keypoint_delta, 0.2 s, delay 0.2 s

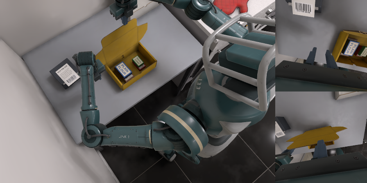R -54 812 631, 0 100 0, 78 0 62, 0. L -199 972 412, 0 100 0, 78 0 62, 32. Base. Camera 1121, 1 94 34, 100 -1 0

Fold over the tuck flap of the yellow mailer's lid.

R499506501501500500501500499 L500500500 B500500500
